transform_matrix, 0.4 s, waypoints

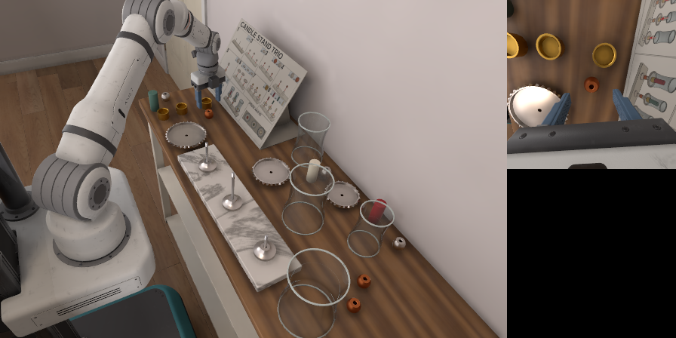R 529 476 74, 0 0 -100, 98 21 0, 69. Base. Camera 117 -595 865, 36 62 -70, 89 -45 6
matrix: -0.207 0.978 -0.003 0.529 0.978 0.207 0.001 0.476 0.001 -0.003 -1.000 0.074; gripper: 0.069
base: 0.000 0.000 0.000

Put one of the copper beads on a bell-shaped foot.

matrix: -0.200 0.980 0.004 0.530 0.980 0.200 0.002 0.479 0.002 0.004 -1.000 0.070
